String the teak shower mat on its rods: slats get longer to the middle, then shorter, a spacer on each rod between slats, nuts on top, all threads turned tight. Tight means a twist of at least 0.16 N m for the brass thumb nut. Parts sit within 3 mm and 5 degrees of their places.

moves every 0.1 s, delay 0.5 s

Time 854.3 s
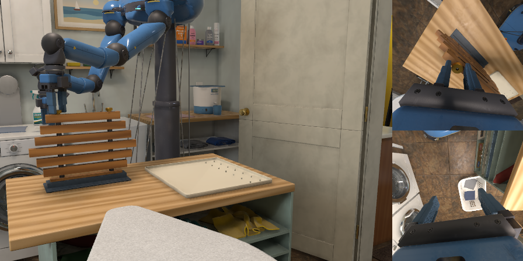C509 R326563663500600500562500422094e360517734 L379537559500600500539500592032e416484629

L500499500500500500468
hold
hold
hold
hold
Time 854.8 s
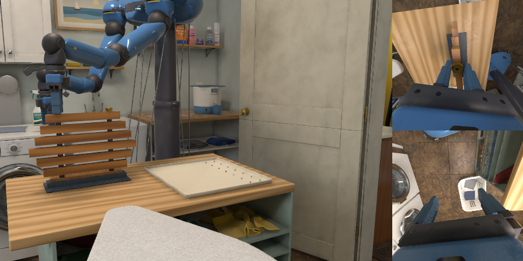C509 R326563663500600500562500422094e360517734 L379537559500600500479500598032e417484629

hold
L501500500500508500500
L501500500500528500500
L500500501500544500500
L500500501499549500500
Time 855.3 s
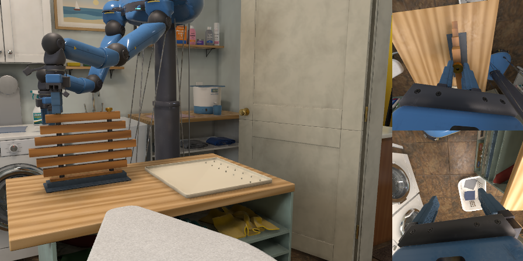C509 R326563663500600500562500422094e360517734 L379537559500600500478500598023e417484629

L500500500499550500500
L501500500500550500500
L501500500500550500500
L500500500499549500500
L500500500499550500500
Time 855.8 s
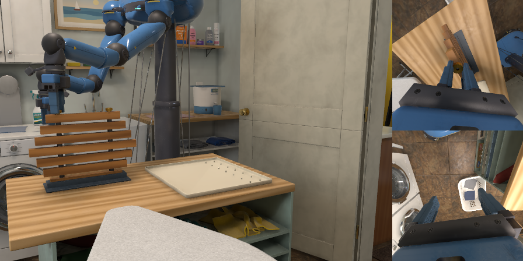C509 R326563663500600500562500422094e360517734 L379537559500600500525500597023e417484629

L500500500500550500500
L501500500500550500500
L500500500500550500500
L500500500500550500500
L500500500500550500500
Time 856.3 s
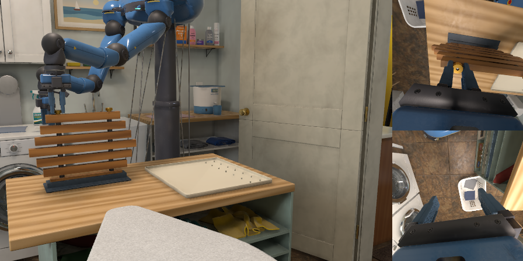C509 R326563663500600500562500422094e360517734 L379537559500600500593500536023e417484629

L500500500500550500500
L500500501500550500500
L500500501500550500500
L500500500500550500500
L500500500500550500500
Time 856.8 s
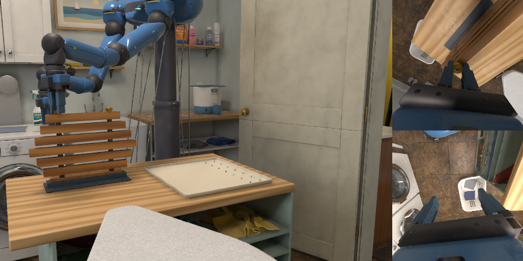C509 R326563663500600500562500422094e360517734 L379537559500600500583500444023e416484629

L500500500500550500500
L500500500500542500500
L500500500500523500500
hold
hold
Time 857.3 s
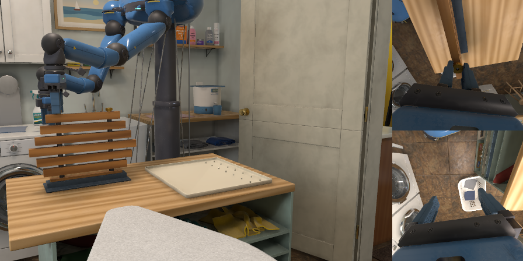C509 R326563663500600500562500422094e360517734 L379537559500600500503500400023e416484629

L500500501500501500513
hold
hold
hold
L501499500
hold
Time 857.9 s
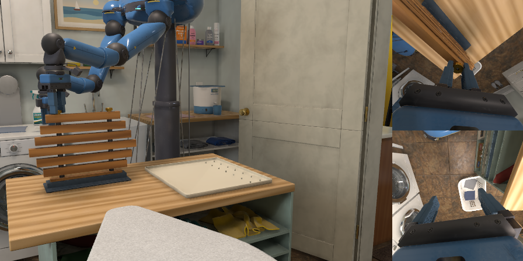C509 R326563663500600500562500422094e360517734 L379537559500600500457500410023e416484629

hold
L500492500500500501524
L500486501500499501500
L500487504501496501500
L499490506501493503500
L499491508502489504500
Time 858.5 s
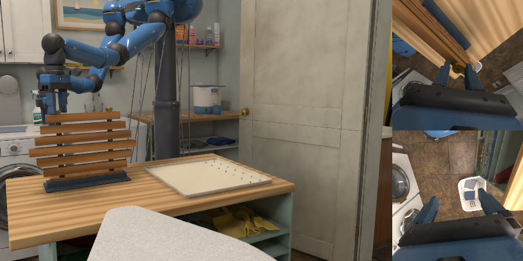C509 R326563663500600500562500422094e360517734 L379537559500600500456500410036e416484629

L500492511502486505500
L499492512502485506500
L499494513502484507500
L498495513502484507500
L498496514501484507500
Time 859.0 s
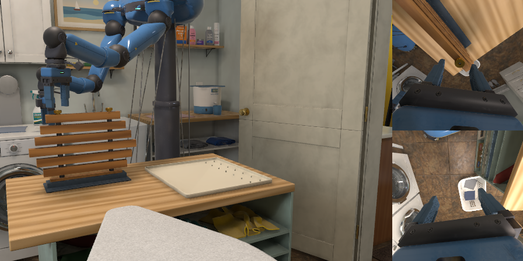C509 R326563663500600500562500422094e360517734 L379532561497600501463499407060e417485630

L499497516500484507500
L499498517500484506500
L499498518500484506500
L499499519500484506500
L500499519499484506500
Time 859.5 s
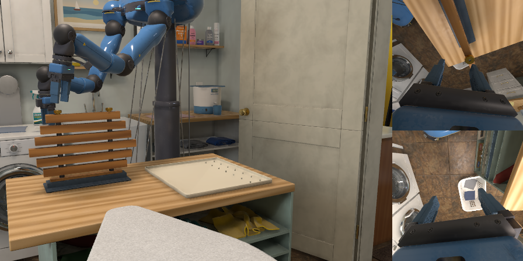C509 R326563663500600500562500422094e360517734 L378528567484599501492500400060e421494634

L500497520499484506500
L501496521498484506500
L502495522498484506500
L502495521498485506500
L502496519498486505500
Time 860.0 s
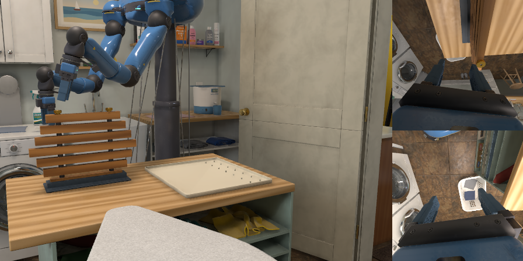C509 R326563663500600500562500422094e360517734 L377527577473596493524500403060e425506643

L502497515498489503500
L501498510498493502500
L500499505499496501500
hold
hold
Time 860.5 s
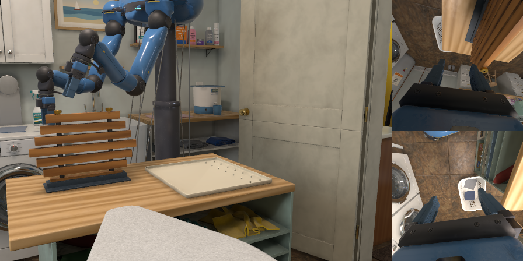C509 R326563663500600500562500422094e360517734 L378525588466592480552500414060e429517656

hold
hold
hold
hold
hold
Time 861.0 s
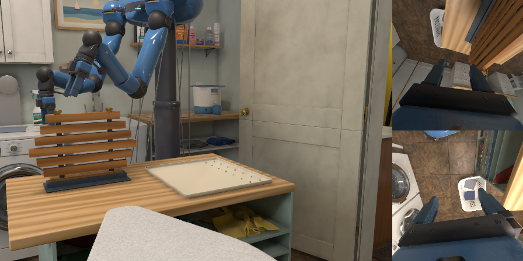C509 R326563663500600500562500422094e360517734 L378524592466591474560500420060e431520661

hold
hold
hold
hold
hold
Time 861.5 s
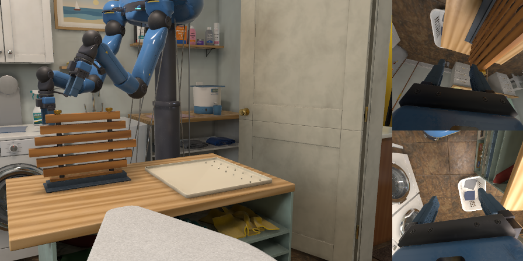C509 R326563663500600500562500422094e360517734 L378524592466591474560500420060e431520661

hold
hold
hold
hold
hold
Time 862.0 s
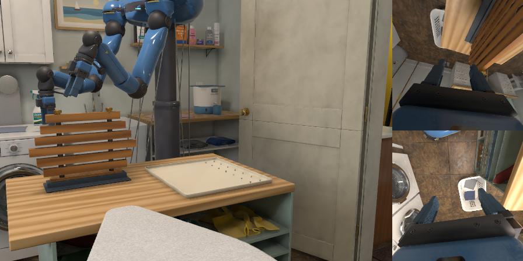C509 R326563663500600500562500422094e360517734 L378524592466591474560500420060e431520661

done
